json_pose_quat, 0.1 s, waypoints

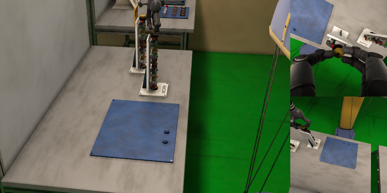R 642 -495 352, 0 0 -100, 23 -97 0, 18, tips 0 -23 159, 15 17 160, -15 18 160. Base. Camera 667 1321 1022, 1 -86 -51, -100 -1 0
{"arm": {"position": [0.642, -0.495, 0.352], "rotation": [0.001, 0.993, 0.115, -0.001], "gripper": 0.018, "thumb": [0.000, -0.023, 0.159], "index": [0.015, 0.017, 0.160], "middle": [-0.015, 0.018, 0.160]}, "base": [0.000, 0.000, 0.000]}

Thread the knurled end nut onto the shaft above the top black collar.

{"arm": {"position": [0.642, -0.493, 0.352], "gripper": 0.004, "thumb": [0.000, -0.019, 0.158], "index": [0.015, 0.014, 0.159], "middle": [-0.015, 0.015, 0.158]}}
